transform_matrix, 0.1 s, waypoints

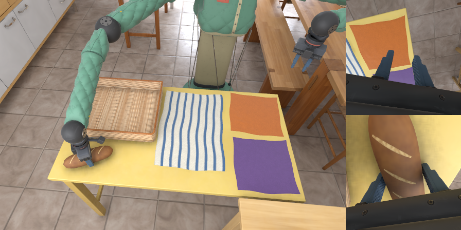R 983 -602 18, 0 0 -100, 89 45 0, 68. L 560 300 275, 0 -1 -100, 40 92 0, 37. Base. Camera 1398 -185 943, -60 -6 -80, -11 99 1
right matrix: -0.452 0.892 -0.001 0.983 0.892 0.452 -0.001 -0.602 -0.001 -0.002 -1.000 0.018; gripper: 0.068
left matrix: -0.915 0.403 0.004 0.560 0.403 0.915 -0.007 0.300 -0.006 -0.005 -1.000 0.275; gripper: 0.037
base: 0.000 0.000 0.000

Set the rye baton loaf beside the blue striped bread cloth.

right matrix: -0.448 0.894 0.003 0.982 0.894 0.448 -0.003 -0.602 -0.004 0.002 -1.000 0.074; gripper: 0.059
left matrix: -0.855 0.519 0.009 0.557 0.519 0.855 -0.005 0.264 -0.011 0.000 -1.000 0.257
base: 0.000 0.000 -0.001
